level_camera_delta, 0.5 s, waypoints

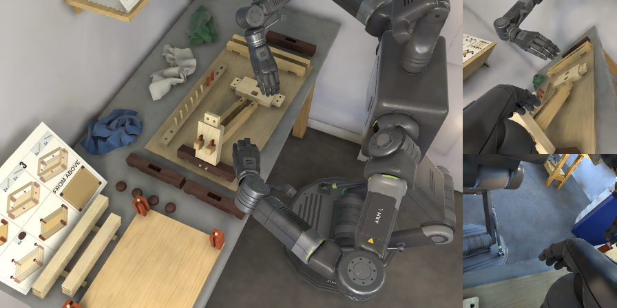R 95 1020 976, 7 100 6, 36 3 -93, 88, tips 15 -4 125, 21 99 126, 4 99 125, -13 99 122, -28 99 105. L 17 1031 651, -14 89 43, -5 42 -90, 92, tips 15 7 124, 21 -100 125, 5 -100 125, -12 -101 122, -27 -99 105. Base. Camera 1223, -3 83 55, 100 3 0

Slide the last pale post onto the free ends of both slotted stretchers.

R495519517511568501501t500499500i500500500m500500500r500500500l500500500 L500500500500500500501t500500500m500500500r500500500l500498499 B500500500
